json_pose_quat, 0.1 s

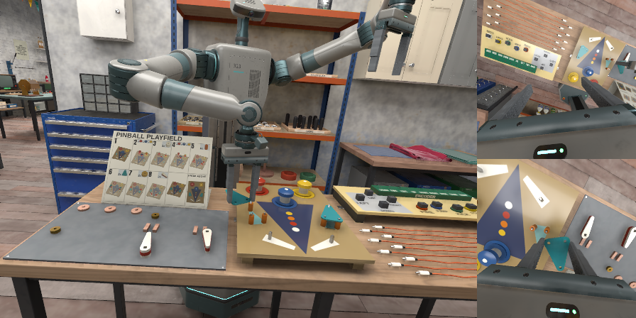R 571 -251 122, -1 0 -100, -22 -98 0, 62. L 632 230 533, 0 0 -100, 0 -100 0, 128. Base. Camera 1130 -598 452, -82 48 -30, 48 87 7
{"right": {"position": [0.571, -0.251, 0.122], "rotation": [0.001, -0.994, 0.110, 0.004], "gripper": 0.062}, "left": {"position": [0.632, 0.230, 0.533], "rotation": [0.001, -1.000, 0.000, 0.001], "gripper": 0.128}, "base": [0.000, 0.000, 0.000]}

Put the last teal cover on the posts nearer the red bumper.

{"right": {"position": [0.592, -0.211, 0.118], "rotation": [0.003, -0.975, 0.221, 0.000], "gripper": 0.052}, "left": {"rotation": [0.000, -1.000, 0.000, 0.001]}}
